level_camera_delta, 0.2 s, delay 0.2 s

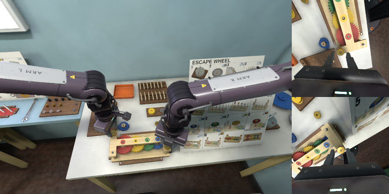R 93 552 222, 0 100 0, 92 0 -39, 38. L -151 550 282, 0 100 0, -31 0 -95, 38. Base. Head -6 49. Camera 669, 0 75 66, 100 0 0

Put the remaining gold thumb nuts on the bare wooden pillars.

R483483582500437500500 L461483534500414500500 B500500500
